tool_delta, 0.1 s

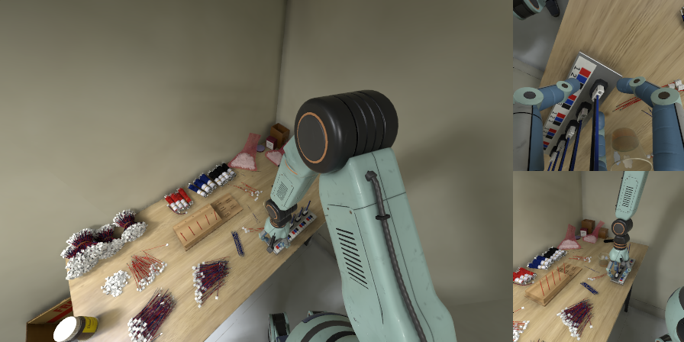R 76 749 290, 0 100 0, -65 0 76, 53, tips 0 -35 147, 30 17 147, -30 17 146. Base. Camera 796, 0 76 65, 100 0 0

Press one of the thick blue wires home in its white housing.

R468499489500500500501t500499500i500500500m500500500 B500500500
